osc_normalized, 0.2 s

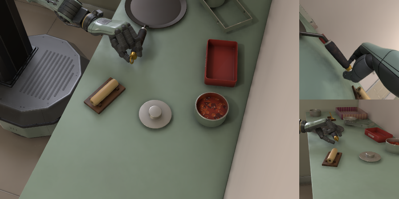R 655 -182 49, 69 -36 -63, 69 7 72, 20, tips 20 29 148, 20 83 149, 8 53 80, -13 50 72. Camera 1010 -949 1122, -19 49 -85, 93 36 0

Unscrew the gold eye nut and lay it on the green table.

[0.000, 0.000, 0.000, 0.000, 0.000, 0.000, 0.67, -0.001, 0.008, 0.000, 0.000, 0.000, 0.000, 0.000, 0.000, 0.036, 0.000, -0.006, 0.026]
